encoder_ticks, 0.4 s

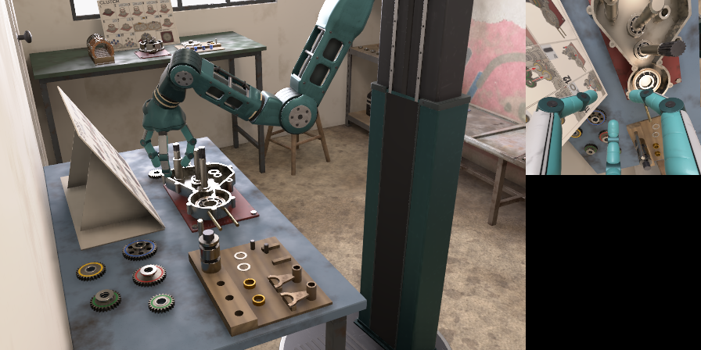R joints 15 21 103 -27 -93 -145, 494 -165 946, 0 0 -100, -51 86 0, 56, tips 0 -36 152, 31 18 153, -31 18 152. Torso joints 727. Base. Camera 886 922 1451, -46 -78 -43, -85 52 -3
2223,2290,3225,1745,988,399,56,0,-36,152,31,18,153,-31,18,152,727,0,0,2048

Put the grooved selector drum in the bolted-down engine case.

2055,2291,3223,1665,917,520,55,0,-36,152,31,18,153,-31,18,152,727,0,0,2048
